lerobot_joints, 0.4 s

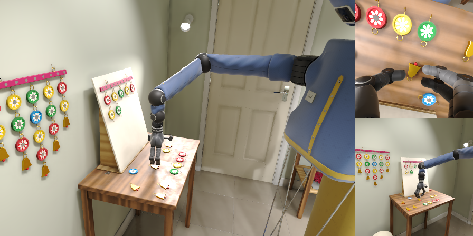R joints 88 45 -109 96 -70 -4 59, 765 -315 46, 0 1 -100, 14 99 1, 34, tips 0 -29 159, 15 27 160, -15 27 160. Torso joints 760. Base. Camera 771 805 720, -9 -93 -35, -100 7 6
{"j1.pos": 87.8, "j2.pos": 45.2, "j3.pos": -108.7, "j4.pos": 96.1, "j5.pos": -69.9, "j6.pos": -3.6, "j7.pos": 58.7, "grip.pos": 22, "thumb_x.pos": 0.0, "thumb_y.pos": -29.3, "thumb_z.pos": 158.9, "index_x.pos": 15.2, "index_y.pos": 27.5, "index_z.pos": 160.0, "middle_x.pos": -15.2, "middle_y.pos": 27.5, "middle_z.pos": 159.7, "t1.pos": 759.8, "forward.pos": 0.0, "left.pos": 0.0, "turn_left.pos": 0.0}

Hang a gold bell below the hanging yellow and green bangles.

{"j1.pos": 87.3, "j2.pos": 45.0, "j3.pos": -108.7, "j4.pos": 95.8, "j5.pos": -69.4, "j6.pos": -3.9, "j7.pos": 58.5, "grip.pos": 23, "thumb_x.pos": 0.0, "thumb_y.pos": -29.2, "thumb_z.pos": 159.0, "index_x.pos": 15.2, "index_y.pos": 27.6, "index_z.pos": 159.8, "middle_x.pos": -15.2, "middle_y.pos": 27.8, "middle_z.pos": 159.8, "t1.pos": 759.7, "forward.pos": 0.0, "left.pos": 0.1, "turn_left.pos": 0.0}
